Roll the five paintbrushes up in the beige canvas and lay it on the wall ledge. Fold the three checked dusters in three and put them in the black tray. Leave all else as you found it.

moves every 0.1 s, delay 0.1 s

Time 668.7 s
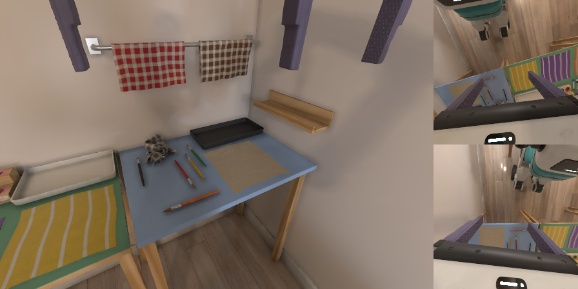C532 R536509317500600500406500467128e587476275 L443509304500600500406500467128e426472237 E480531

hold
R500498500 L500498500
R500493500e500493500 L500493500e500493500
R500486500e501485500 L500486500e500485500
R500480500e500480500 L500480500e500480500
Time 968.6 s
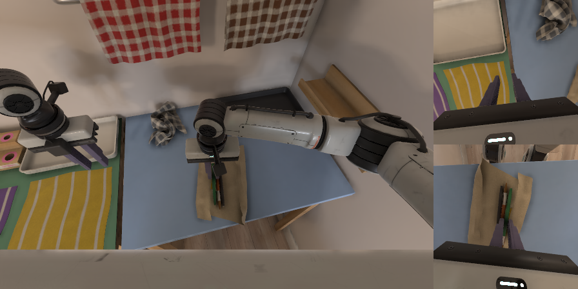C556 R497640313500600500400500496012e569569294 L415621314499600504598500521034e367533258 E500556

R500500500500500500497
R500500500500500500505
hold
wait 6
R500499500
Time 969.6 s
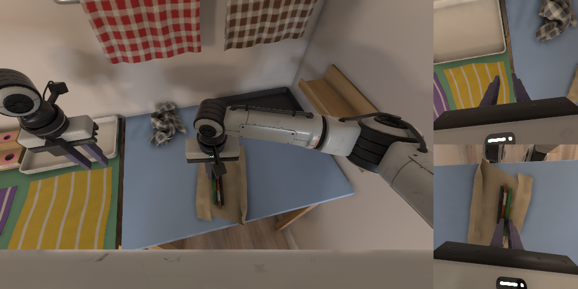C556 R497640313500600500400500496011e569569294 L415621314499600504598500521034e367533258 E500556

R500498500
R501497500
R502496500
R502495500
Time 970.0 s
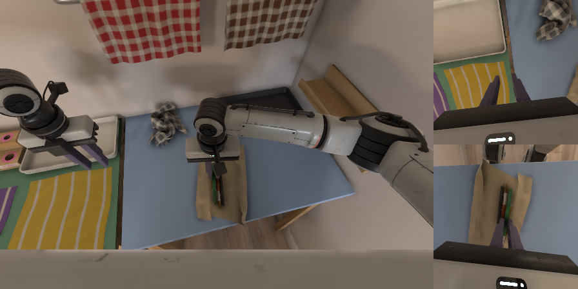C556 R497639313500600500400500496011e570568294 L415621314499600504598500521034e367533258 E500556

R502495500
R503495501
R505496501
R507497500
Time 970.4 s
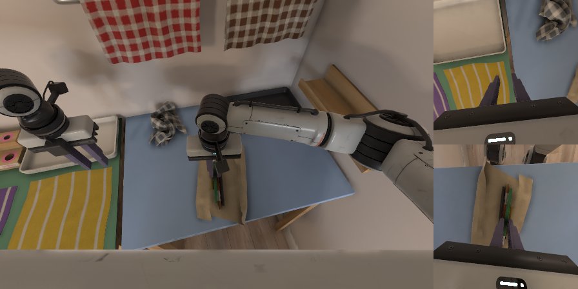C556 R498637314500600500400500496011e571568294 L415621314499600504598500521034e367533258 E500556

R509498501500499500500
R511499501
R513500501
R512501501
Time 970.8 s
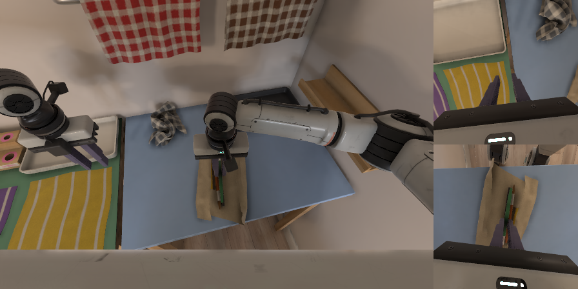C556 R503636314500600500400500495011e574567294 L415621314499600504598500521034e367533258 E500556

R511502501
R507503500
R505505500500499500500
R503506500
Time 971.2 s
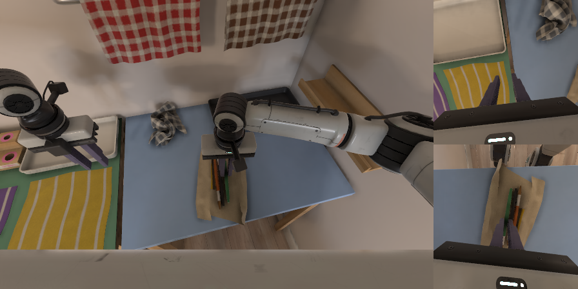C556 R507637314500600500400500495011e579567292 L415621314499600504598500521034e367533258 E500556

R502507500
R502507500
R502506500
R501505500
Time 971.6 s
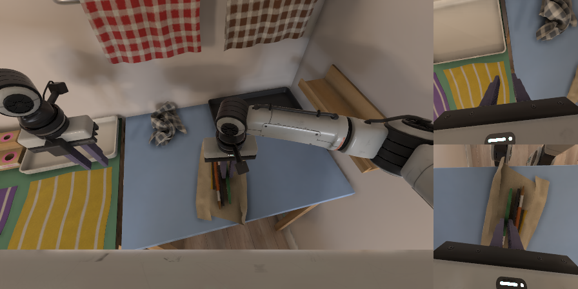C556 R508640314500600500400500494011e579568292 L415621314499600504598500521034e367533258 E500556

R501505500
R501504500
hold
R500501500
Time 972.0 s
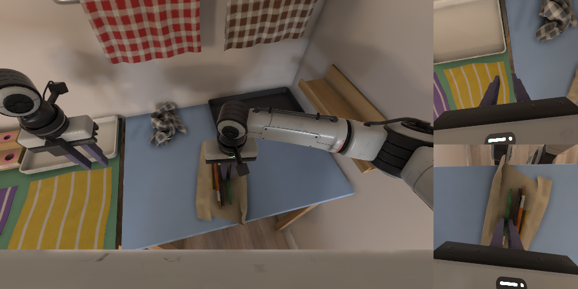C556 R508642314500600500400500494011e580569291 L415621314499600504598500521034e367533258 E500556

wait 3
R500500500500500500490
R500500500500500500506
hold
R500500500500500500510
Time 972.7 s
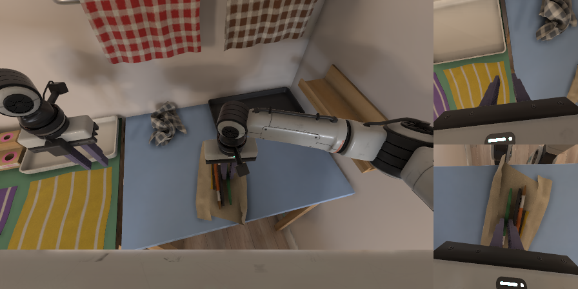C556 R508642314500600500400500494011e580569291 L415621314499600504598500521034e367533258 E500556

R500500500500500500504
hold
hold
hold
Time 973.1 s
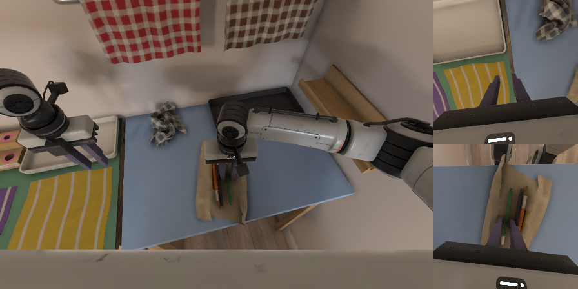C556 R508642314500600500400500494021e580569291 L415621314499600504598500521034e367533258 E500556

hold
hold
R500499500
R500498500
R500495500
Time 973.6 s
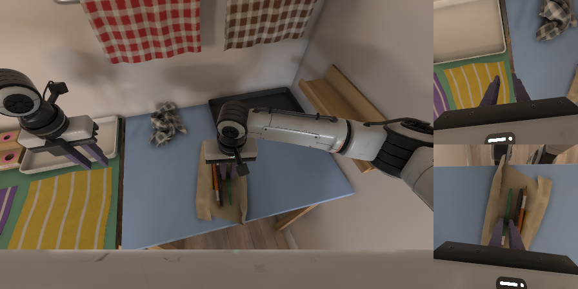C556 R508642314500600500400500494015e580569291 L415621314499600504598500521034e367533258 E500556

R500493500
R500492500
R500491500
R500492500
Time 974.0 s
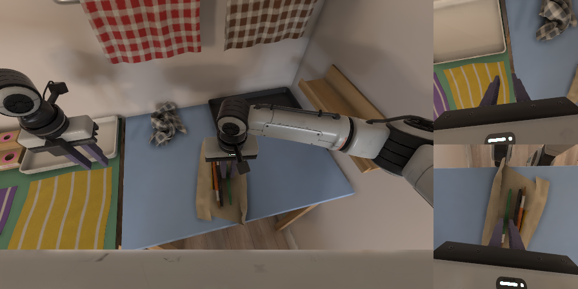C556 R508639314500600500400500494015e580568292 L415621314499600504598500521034e367533258 E500556

R500493500
R500495500
R500497500
hold
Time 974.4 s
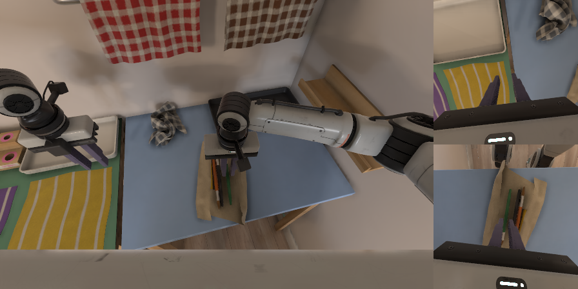C556 R508636314500600500400500494015e580567292 L415621314499600504598500521034e367533258 E500556

hold
hold
R501500500500501500500
R504500501500501499514
R507500502500502498500
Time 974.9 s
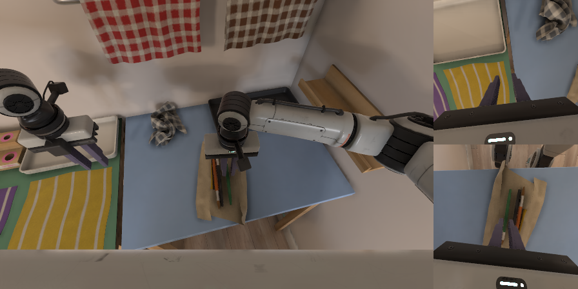C556 R509636314500600500400500495015e580567292 L415621314499600504598500521034e367533258 E500556

R510500503500502496527e502495502
R514500503500503495500e502494502
R515500504500503495525
R515500504500503495500
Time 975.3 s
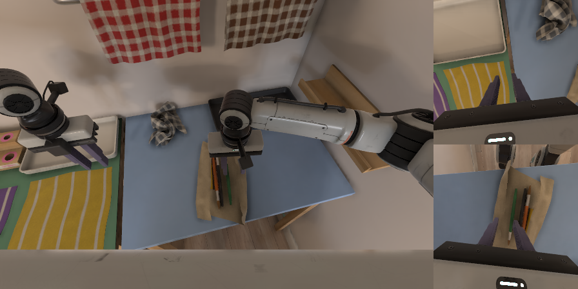C556 R514636315506600500400506499051e581565293 L415621314499600505598500521034e367533258 E500556

R515500504500504495514
R514501503500504495500
R512502503500503496500
R509503502
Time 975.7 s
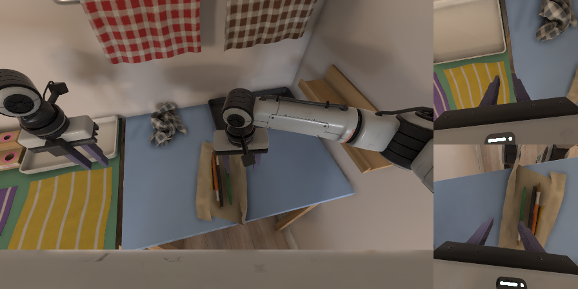C556 R520637317513599499401513504070e582565293 L415622314499600504598500521034e367533258 E500556

R505504501500501498500
R502505500
R500506500
R500507500
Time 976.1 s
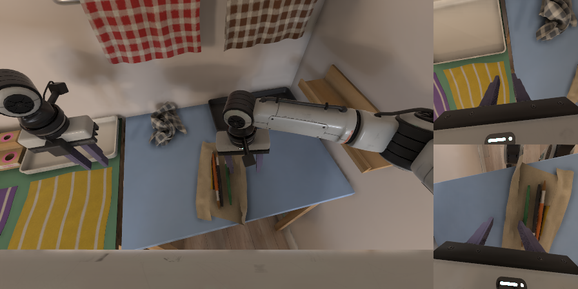C556 R522638317516599499401516505070e582565292 L415622314499600504598500521034e367533258 E500556

R500506500
R501505500
R501505500500500500494
R502504500
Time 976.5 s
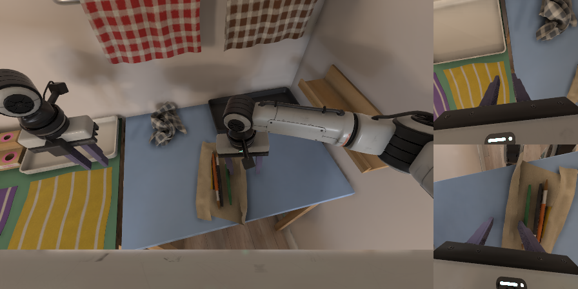C556 R522641317516599499401516505070e582566292 L415622314499600504598500521034e367533258 E500556

R502502500500500500489
R504501500
R504500500500500501494
R504500500
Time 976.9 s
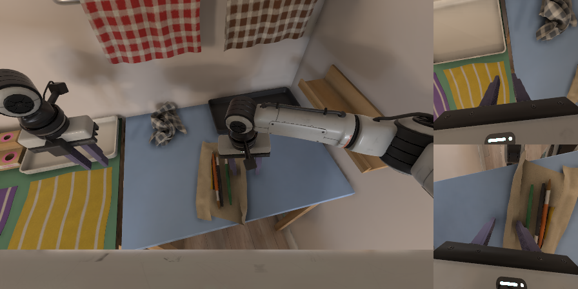C556 R524642317516599499401516505053e583567291 L415622314499600504598500521034e367533258 E500556

R504501500500500500495
R505501500
R505500500500500500495
R505500500
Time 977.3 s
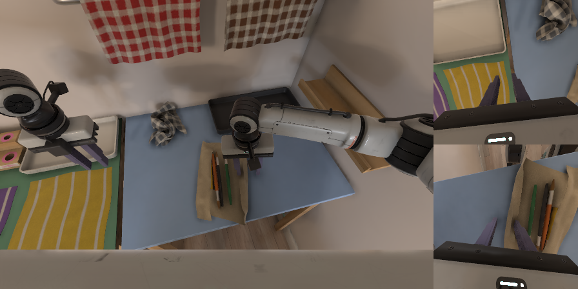C556 R526642317515599499401515505043e585567291 L415622314499600504598500521034e367533258 E500556

R504501499500500500494
R504501499
R504500500500500500495
R505500500
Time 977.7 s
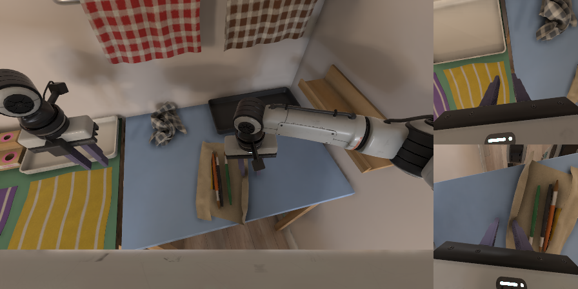C556 R527642317515599499401515505032e586566290 L415622314499600504598500521034e367533258 E500556

R505501500500500500494
R505501500
R504500500500500499495
R504500500
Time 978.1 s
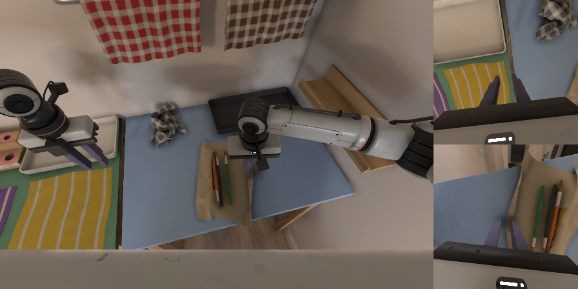C556 R530643317515599499401515505021e588566289 L415622314499600504598500521034e367533258 E500556

R504500500500500500494
R504499500
R503497500500500499500
R501494500500500498500
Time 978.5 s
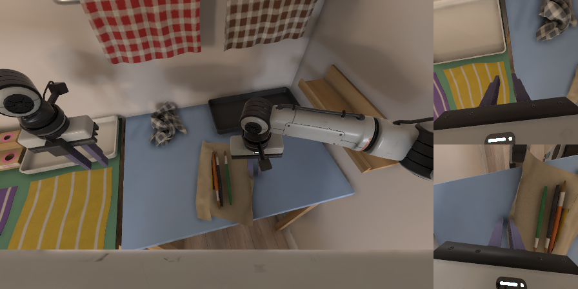C556 R531642317515599499401515505015e589566289 L415622314499600504598500521034e367533258 E500556

R500492499499500497500
R499489500500500497500
R497487500500500497500e493492507
R494488500500500497500
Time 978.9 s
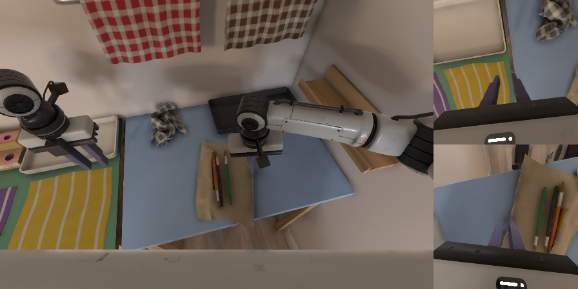C556 R531638317520598499402520505015e588565290 L415622314499600504598500521034e367533258 E500556

R491489500500500498506
R483491499500499502500
R477493498500499505512
R471495497500499506500
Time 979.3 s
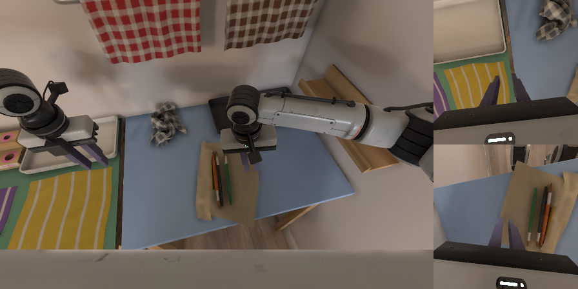C556 R525633317519598499402519505025e584562293 L415621314499600504598500521034e367533258 E500556

R468496497500499507506
R467496498500499508500
R468496498500499508506
R470496498500499507500
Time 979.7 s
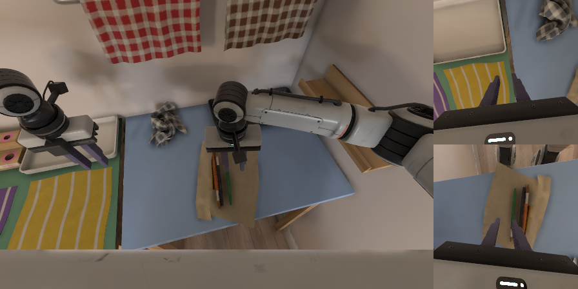C556 R511631316509600500400509503039e578564294 L415621314499600504598500521034e367533258 E500556

R474496498500499506500e491499502
R482498498500499505500
R490499499500500503500
R495500500
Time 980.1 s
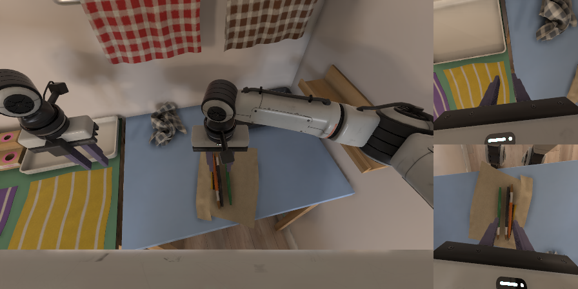C556 R502630315501600500400501502039e574564295 L415622314499600504598500521034e367533258 E500556

hold
hold
hold
R500501499500499500500
R499503497500498500491
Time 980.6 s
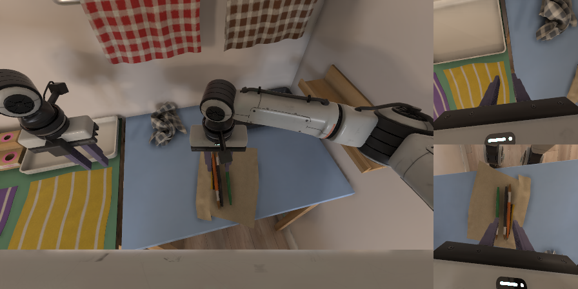C556 R501630315500600500400500502039e573565295 L415622314499600504598500521034e367533258 E500556

R498506495500496501500
R497508494501495501481
R497510494501495500500
R496510493500495500500
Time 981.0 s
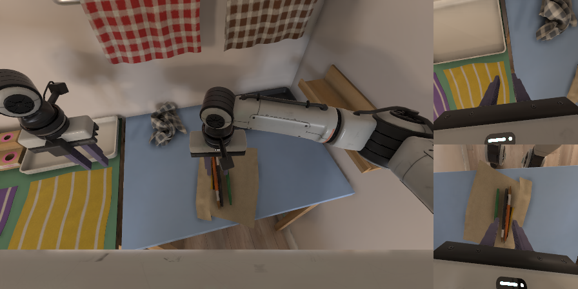C556 R500633313499600500400499496025e573566294 L415622314499600504598500521034e367533258 E500556

R497508495500496500500
R498507497
R499506499
R500506500
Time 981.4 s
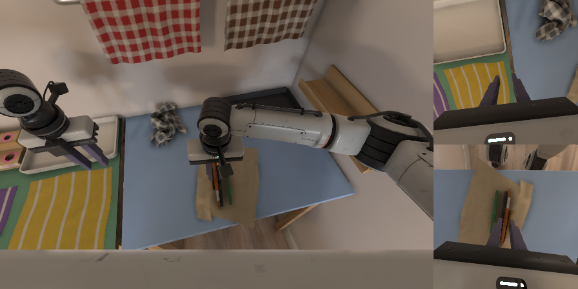C556 R499637311500600500400500491020e572568294 L415622314499600504598500521034e367533258 E500556

R500505500
R500505500
R500504500
R500504500
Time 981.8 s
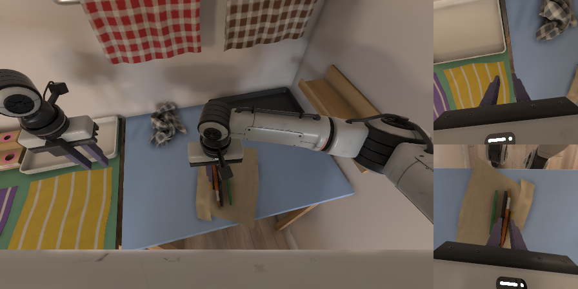C556 R499639311500600500400500491020e572569293 L415622314499600504598500521034e367533258 E500556

hold
R500501500
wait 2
R500500500500500500496
hold
R500500500500500500496
hold
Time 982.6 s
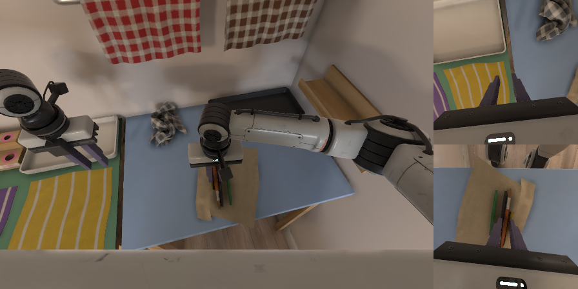C556 R499640311500600500400500491020e572569293 L415622314499600504598500521034e367533258 E500556

hold
R500500500500500500497
hold
R500500500500500500496
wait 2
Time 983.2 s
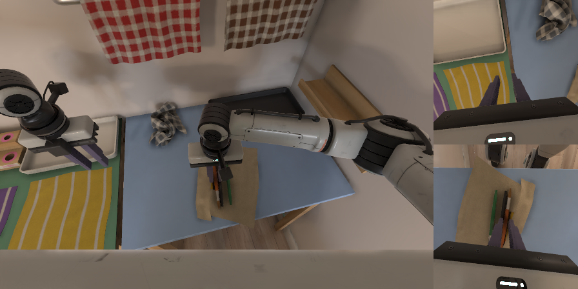C556 R499640311500600500400500491016e572569293 L415622314499600504598500521034e367533258 E500556

R500500500500500500497
hold
hold
hold
R500500500500500500497
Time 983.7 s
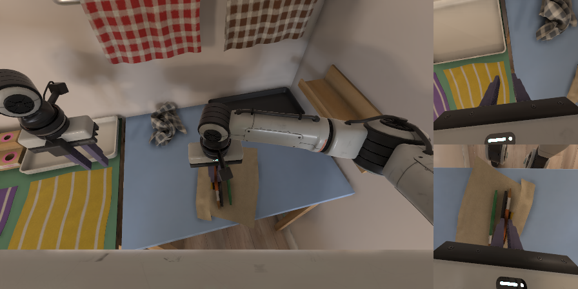C556 R499640311500600500400500491009e572569293 L415622314499600504598500521034e367533258 E500556

hold
R500500500500500500497
hold
hold
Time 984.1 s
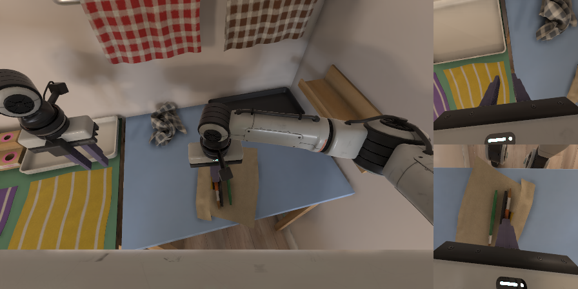C556 R499640311500600500400500491000e572569293 L415622314499600504598500521034e367533258 E500556

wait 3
R499500499 L504501501
R499499497500500500510 L509502503500501500509
R499498494500500500508 L517503507
R499496491500501500513 L525504510500502500518
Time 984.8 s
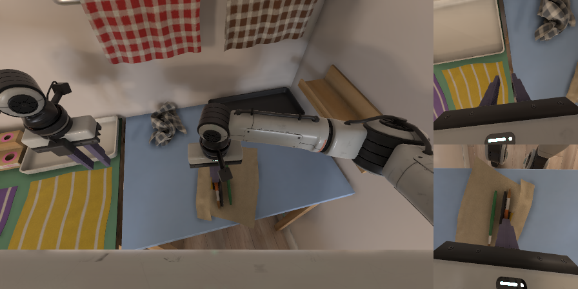C556 R498640310499600501400500491000e572569293 L417622315499600504598500520034e368533260 E500556

R498495489 L531505513501503500500
R497495488499501500510 L535506514501503500510
R496495488499502500500 L537507514500503500500
R496495487500502500508 L537507515500503500509
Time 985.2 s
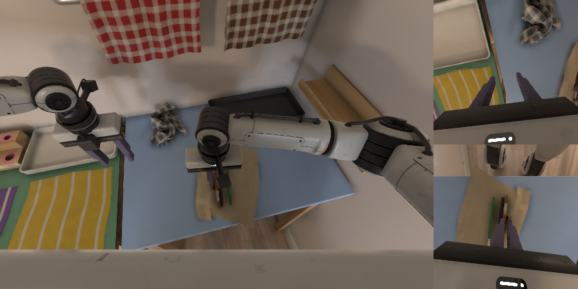C556 R497638306499600500400500493018e572570293 L430624320499600505599500516062e375535271 E500556

R497494487 L537507515500503500500e528502531
R497494487500501500507 L537506515501503500510e528501528
R497495488499502500500e497499502 L537506515501503500500
R497495488499502500507 L536506514501503500509
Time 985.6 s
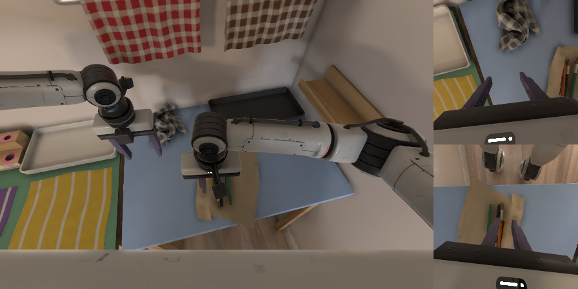C557 R496637297499600501400499493033e571572291 L447629323499600505599501514081e388537281 E500556

R496495487 L536506514501503499500
R496497487500501499512 L534507514500503499500
R495498487500502499500 L532506513500503500500
R493500487500502500513 L530505512500503500500
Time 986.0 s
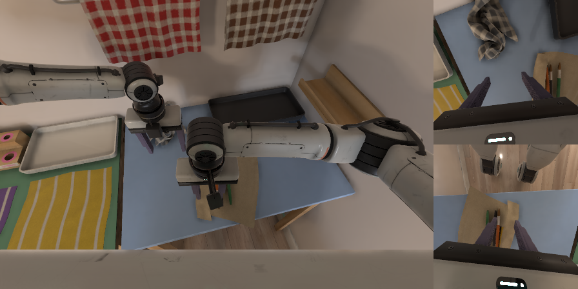C556 R489633294500600500400500495052e564570294 L457629331499600505600500509090e396538292 E500556

R492501487 L528505511500504500500
R492502488500501500512 L527505512500504500500
R491502488499502500500 L527505512500504499500e527503509
R492502487499502500513 L527505511500504499500
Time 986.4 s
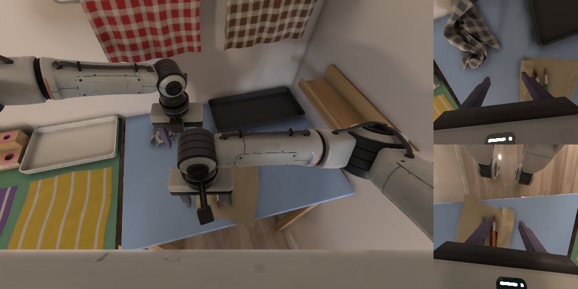C556 R491633289500600500400500500077e566572292 L475632338499600504600501502090e414542300 E500556

R493503488500502500500 L524505510500504500500
R493504490 L520507508500503500500
R495506494 L515507506501502499500
R497508496 L509508503
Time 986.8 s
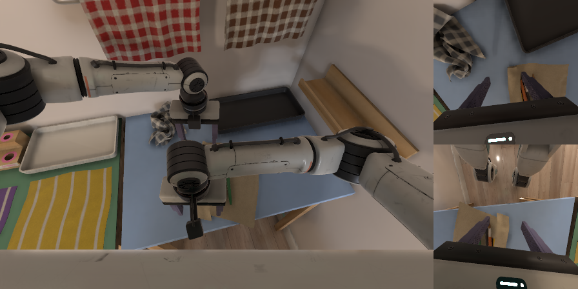C556 R487635284500600500400500502090e562574291 L486635342499600503600501496090e426544303 E500556

R499508498 L504508502
R500507500 L501508501
R500506500 L500506501
R500504500500501500500 L499503500
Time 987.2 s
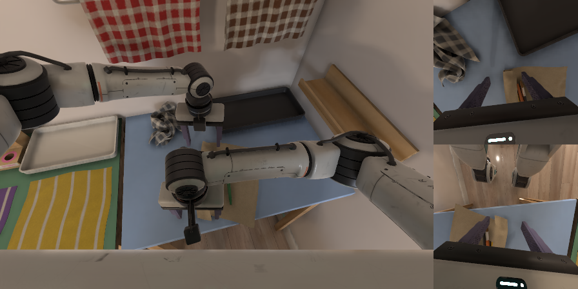C556 R487638283500600500400500502090e561576291 L489638343500600504600500495090e428547303 E500556

L500501500
hold
L500500500
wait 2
R500501500 L500501500
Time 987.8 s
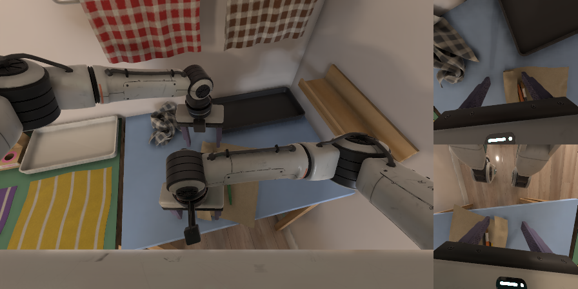C556 R487639283500600500400500503090e561576290 L489639343500600504600500495090e428547302 E500556

R500502500 L500502500
R500504500 L500504500
R499506500 L500505500
R499506500 L500506499
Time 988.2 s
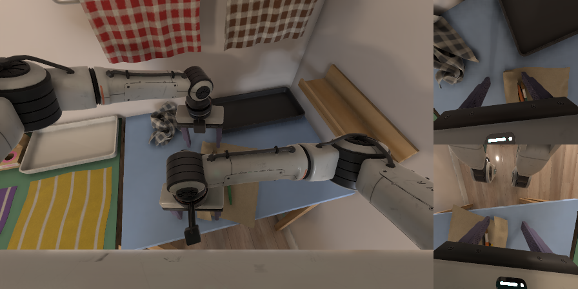C556 R487640283500600500400500503090e561577290 L489640343500600504600500495090e428548302 E500556

R500506500 L500505499
R499504500 L499504500
R498503500 L498503500
R496501500 L496501500
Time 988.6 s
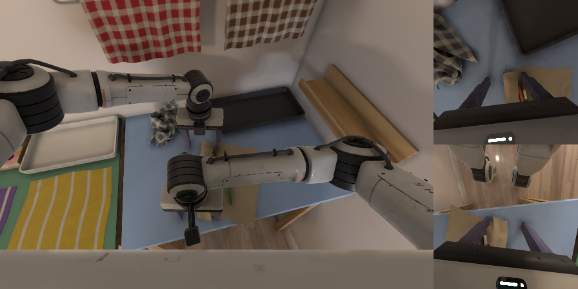C556 R486642283500600500400500503090e561577289 L488642343500600504600500495090e429549302 E500556

R495500500 L494500500
R493500500 L493500501
R492500500 L493500501
R491500500 L492500500
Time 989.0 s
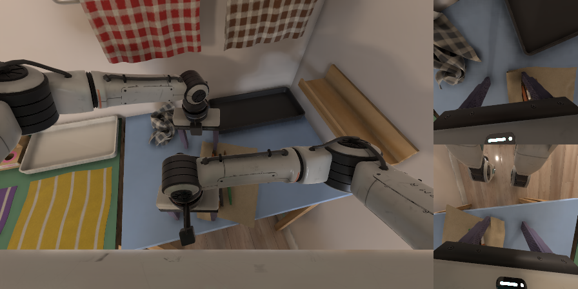C556 R484643283500600500400500503090e559578289 L486643343500600504600500495090e427549302 E500556

R492500500 L492500500
R492500500 L492500500
R492500500 L492500500
R492500500e493497501 L492500500
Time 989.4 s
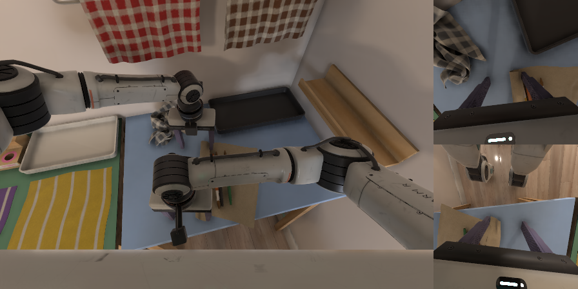C556 R480643283500600500400500503090e555578289 L482643343500600504600500495090e424549301 E500556

R492499500 L492500501
R492500501 L492500500
R492500500 L492500500
R493500500 L493500500e496495500
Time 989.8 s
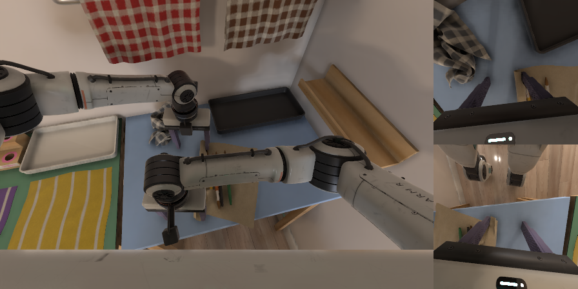C556 R476643283500600500400500503090e552577289 L479643343500600504600500495090e421549301 E500556

R494500500 L494500500e497497500
R496500500 L496500500e498499500
R497500500 L497500500
hold
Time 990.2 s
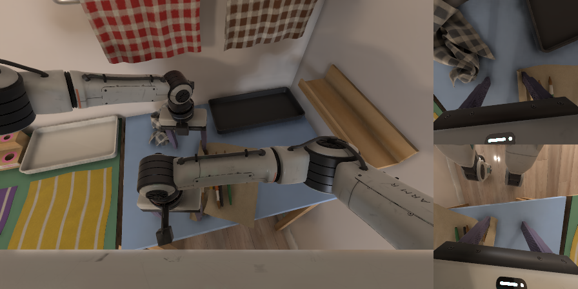C556 R474643283500600500400500503090e549577289 L476643343500600504600500495090e419548301 E500556

hold
hold
hold
R499500500
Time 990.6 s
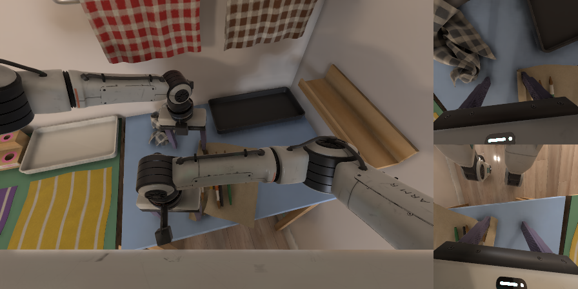C556 R474643283500600500400500503090e549577289 L476643343500600504600500495090e419547300 E500556

R498500500500500500497 L499500500500500501496
R496500500 L497500500
R494500500 L495500499500500500492
R493500500 L494500499
